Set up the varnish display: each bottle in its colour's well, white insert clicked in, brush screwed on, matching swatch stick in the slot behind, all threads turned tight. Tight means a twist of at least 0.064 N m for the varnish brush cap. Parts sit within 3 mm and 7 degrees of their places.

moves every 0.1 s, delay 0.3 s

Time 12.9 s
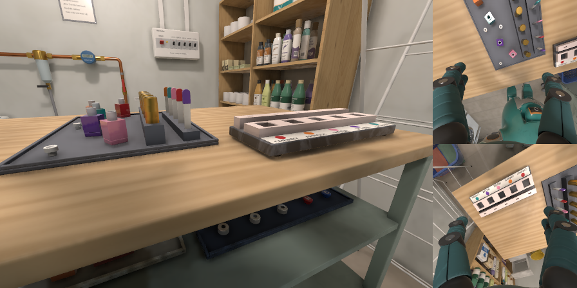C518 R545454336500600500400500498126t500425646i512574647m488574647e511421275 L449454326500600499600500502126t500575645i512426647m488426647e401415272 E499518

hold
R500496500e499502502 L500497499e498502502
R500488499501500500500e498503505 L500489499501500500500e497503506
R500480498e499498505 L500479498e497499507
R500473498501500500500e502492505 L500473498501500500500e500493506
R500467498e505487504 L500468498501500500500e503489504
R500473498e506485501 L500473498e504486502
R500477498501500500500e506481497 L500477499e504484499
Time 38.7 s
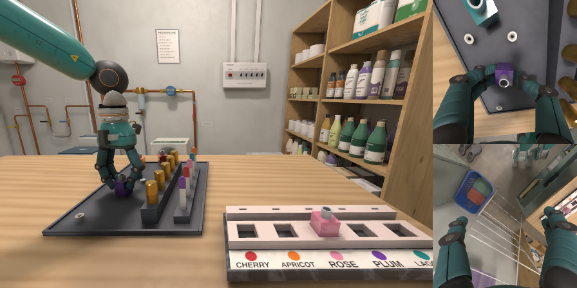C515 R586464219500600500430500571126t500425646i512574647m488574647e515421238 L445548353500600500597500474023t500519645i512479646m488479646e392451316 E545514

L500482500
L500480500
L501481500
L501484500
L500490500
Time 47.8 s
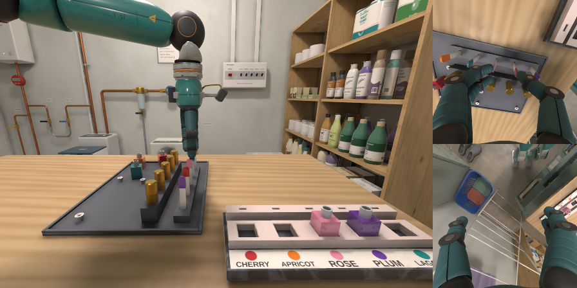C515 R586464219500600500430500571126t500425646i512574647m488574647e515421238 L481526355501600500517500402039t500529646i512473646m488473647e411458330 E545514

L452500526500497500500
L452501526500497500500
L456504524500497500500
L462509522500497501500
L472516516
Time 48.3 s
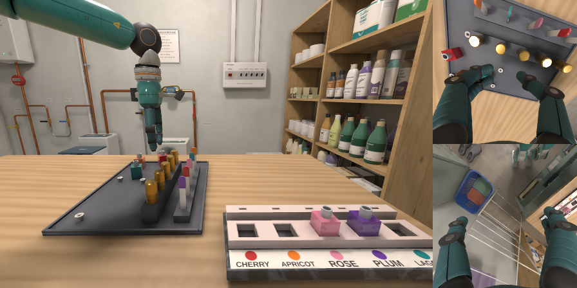C515 R586464219500600500430500571126t500425646i512574647m488574647e515421238 L456526369501600499524499403039t500529646i512473646m488473647e399453322 E545514

L484522509
L493521504
L498517501
L499510500
hold
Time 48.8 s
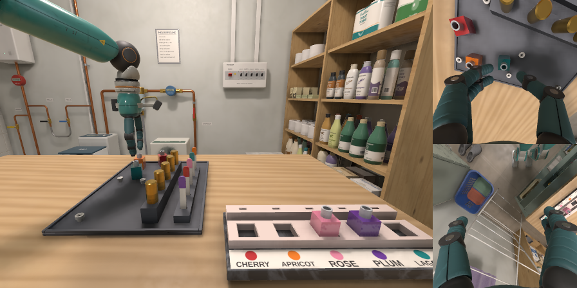C515 R586464219500600500430500572126t500425646i512574647m488574647e515421238 L443536377500600499526499404039t500529646i512473646m488473647e398454321 E545514

hold
hold
L502507500500499499500
L502514500
L501518499
L500518500
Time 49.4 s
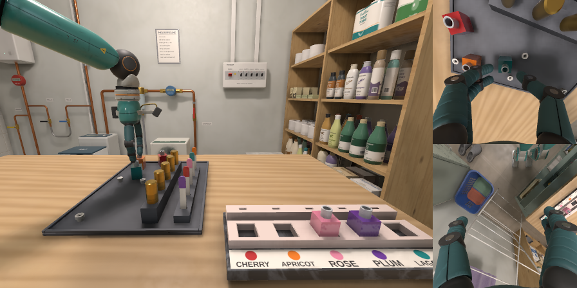C515 R586464219500600500430500571126t500425646i512574647m488574647e515421238 L443538377500600499527499404039t500529646i512473646m488473647e398455322 E545514

L500516500e504501503
L500513500
L501506500
hold
hold
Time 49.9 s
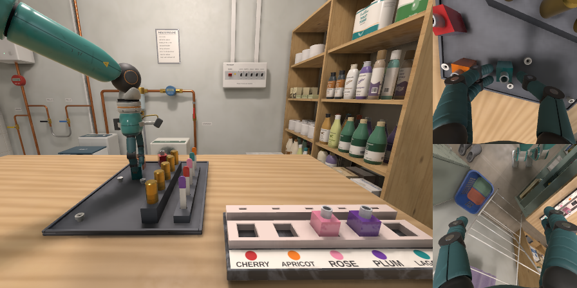C515 R586463219500600500430500571126t500425646i512574647m488574647e515421238 L443547376501600499527499404039t500529646i512473646m488473647e400457324 E545514

Lt500495500i500504500m500504500
Lt500494500m500505500
Li500505500m500505500
Lt500494500i500505500m500505500
Lt500494500i500505500m500505500
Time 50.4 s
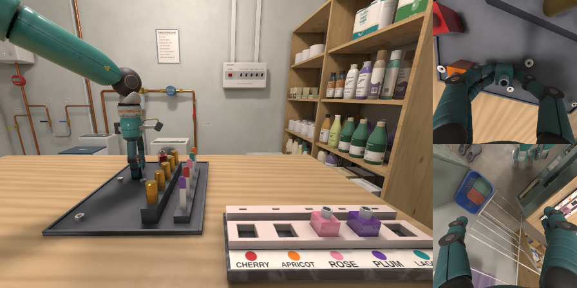C515 R586464219500600500430500571126t500425646i512574647m488574647e515421238 L444548376501600499527499404033t500525646i512475646m488475647e400458324 E545514

Lt500494500i500505500m500505500
Lt500497499i500501500m500502500
Lt500492497i500505498m500505498
Lt500488495i500509497m500509497
Lt500486494i500510496m500510496
L500499500i500511497m500511497
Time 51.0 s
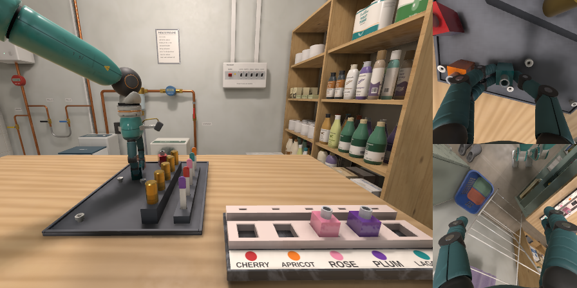C515 R586464219500600500430500571126t500425646i512574647m488574647e515421238 L443548376501600499527499404024t500520646i512479647m488479647e400458324 E545514

L500494500t500487495m500511496
L500487500
L500482500
L501480500
L501480500
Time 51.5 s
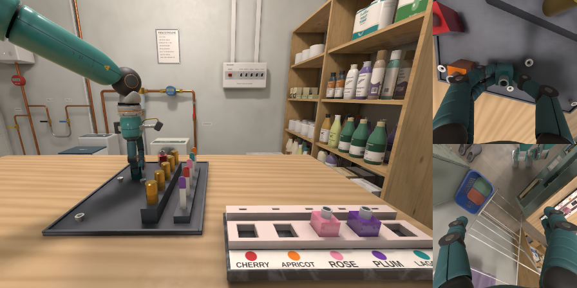C515 R586464219500600500430500571126t500425646i512574647m488574647e515421238 L443546376501600499527499404023t500519645i512479647m488479647e399457323 E545514

L500484500
L500491500
hold
hold
hold
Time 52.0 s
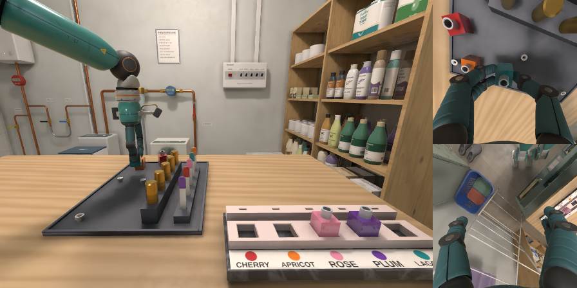C515 R586464219500600500430500571126t500425646i512574647m488574647e515421238 L443537376501600499527499404023t500519645i512479647m488479646e398454322 E545514

L501488500
L503476499
L511468495
L521469489500501499500
L533478484501502499500
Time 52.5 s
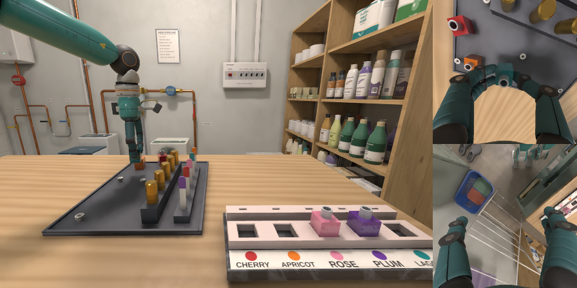C515 R586464219500600500430500571126t500425646i512574647m488574647e515421238 L444532376501600500527499404023t500519645i512479647m488479646e397453321 E545514

L543488479501503499500
L549496476501503499500
L550499476502503498500
L550501475501503498500
L550500475501503498500
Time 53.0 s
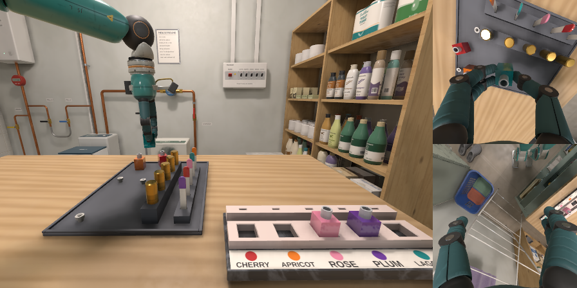C515 R586464219500600500430500571126t500425646i512574647m488574647e515421238 L462522367502600501524501403023t500519645i512479647m488479646e400453323 E545514

L551500475501503498500e528506516
L551501475501503498500
L550501475501503499500
L550500475502503499500
L550500475502503498500
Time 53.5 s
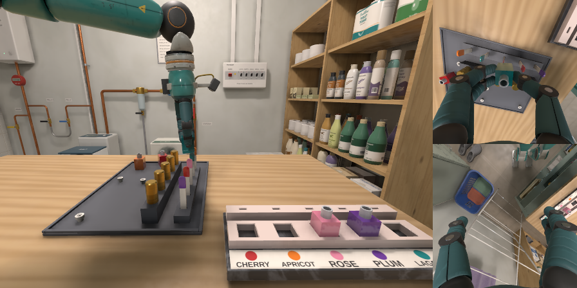C515 R586464219500600500430500571126t500425646i512574647m488574647e516421238 L492522352505600504518503402023t500519645i512479647m488479646e414457331 E545514

L550500475502503498500
L550500475501503499500
L550500475501504499500e548504505
L550501475502503498500
L550500475502503498500
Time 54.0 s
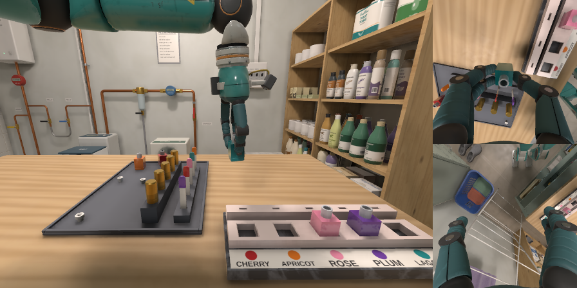C515 R586463219500600500430500572126t500425646i512574647m488574647e515421238 L518522339507600507512506401023t500519645i512479647m488479646e436462337 E545514

L550500474502503499500
L550500475502503499500
L549501475502503498500
L549501475502503498500
L549502476502503499500t500488496i500512496
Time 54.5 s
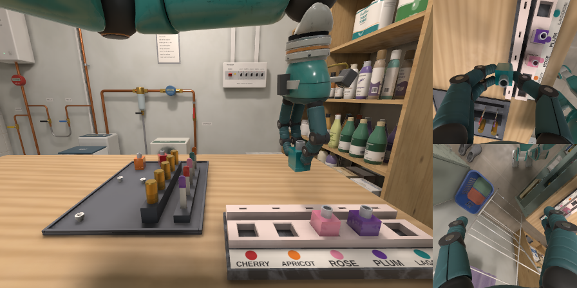C515 R586463219500600500430500571126t500425646i512574647m488574647e515421238 L545522325510599510506509401023t500519645i512479647m488479646e463464336 E545514

L546505477502503499500
L537512481501503499500
L527520486501502499500
L516524492501501499500
L509524496
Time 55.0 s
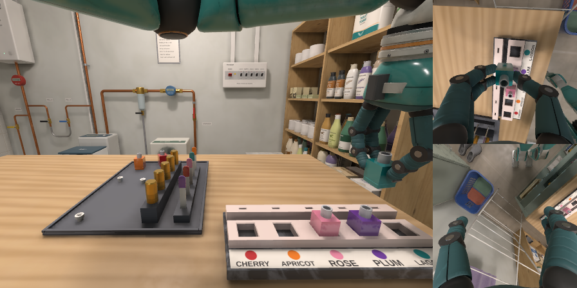C515 R586463219500600500430500572126t500425646i512574647m488574647e515421238 L567525314511599512502512401023t500520646i512480646m488480646e487467326 E545514

L504521498
L501517499
L500510500
hold
hold
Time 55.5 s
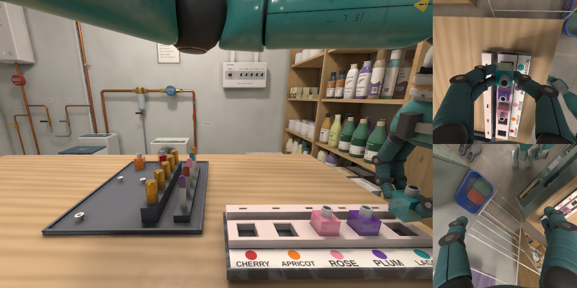C515 R586463219500600500430500571126t500425646i512574647m488574647e515421238 L572536311512598513501513401023t500520646i512480646m488480646e492473323 E545514

L500502500
L500504500501500500500
L499506500
L499505500
L499504499
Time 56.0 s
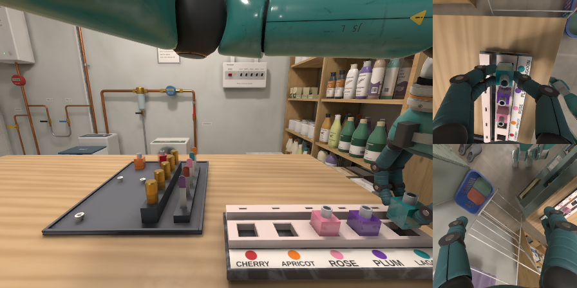C515 R586463219500600500430500571126t500425646i512574647m488574647e515421238 L572538311512598513501513401023t500520646i512480646m488480646e492474323 E545514

L498502498
L498502498
L498502499499500501500
L500503500496500503500
L502504502494500506500
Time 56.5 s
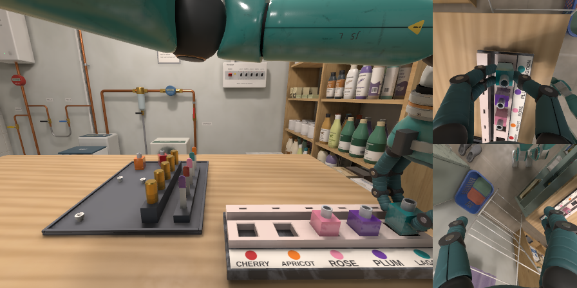C515 R586463219500600500430500571126t500425646i512574647m488574647e515421238 L571540311512598513501513401023t500520646i512480646m488480646e492475323 E545514

L503506503494500507500
L503506502495500506500
L502505502496500504500
L501503502497500503500
hold
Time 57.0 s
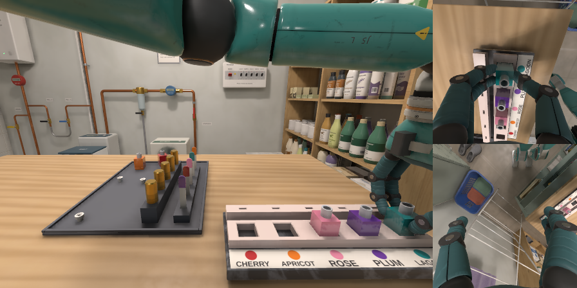C515 R586463219500600500430500572126t500425646i512574647m488574647e515421238 L572543312502600504500504400023t500520646i512480646m488480646e496477320 E545514

L500500500499500500500
L500500500
hold
Lt500490497i500508497m500508498
Lt500497499i500503499m500503499
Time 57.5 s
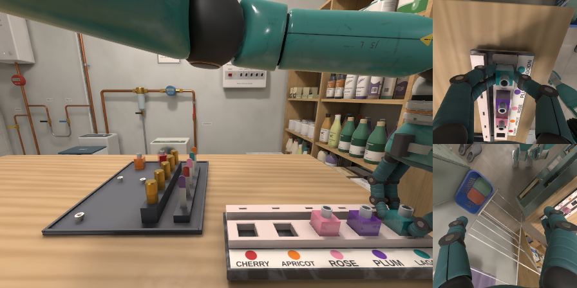C515 R586463219500600500430500571126t500425646i512574647m488574647e515421238 L572543312501600501500501400024t500520646i512479646m488479646e497478319 E545514

Lt500501500i500499500m500499500
Lt500502500i500498500m500498500
Lt500503500i500497500m500497500
Lt500504500i500496500m500496500
Lt500506500i500495500m500495500
Li500497500m500497500
hold
Lt500501500
hold
